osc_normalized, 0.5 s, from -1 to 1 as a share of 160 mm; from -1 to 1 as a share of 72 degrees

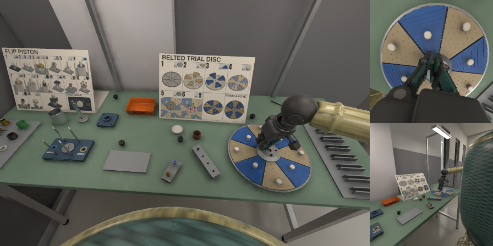R 602 -158 59, 21 10 -97, 45 -89 0, 8. Base. Head 17 47. Camera 127 22 603, 66 20 -73, 29 -96 0

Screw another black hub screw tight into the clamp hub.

[-0.004, -0.089, -0.001, 0.000, 0.003, -0.725, 1.00, 0.000, 0.000, 0.000, 0.000, 0.000]
